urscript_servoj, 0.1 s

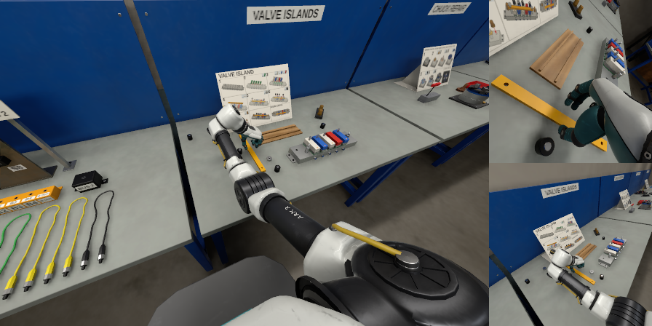R joints 54 -4 48 -40 -99 86, 614 -302 41, 0 0 -100, 0 -100 0, 36, tips 15 21 124, 24 72 125, 6 73 125, -10 40 66, -21 39 60. Torso joints 332. Base. Head -23 46. Camera 89 -34 571, 61 -27 -74, -39 -92 2
servoj([0.9411, -0.0645, 0.8434, -0.7006, -1.7329, 1.5012])
rq_move(160)
set_thumb([0.015, 0.021, 0.124])
set_index([0.024, 0.072, 0.125])
set_middle([0.006, 0.073, 0.125])
set_ring([-0.010, 0.040, 0.066])
set_little([-0.021, 0.039, 0.060])
set_torso([0.332])
set_base([0.000, 0.000, 0.0000])
set_head([-0.4016, 0.7949])

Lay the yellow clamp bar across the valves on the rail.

servoj([0.9363, -0.0641, 0.8400, -0.6990, -1.7259, 1.5059])
rq_move(159)
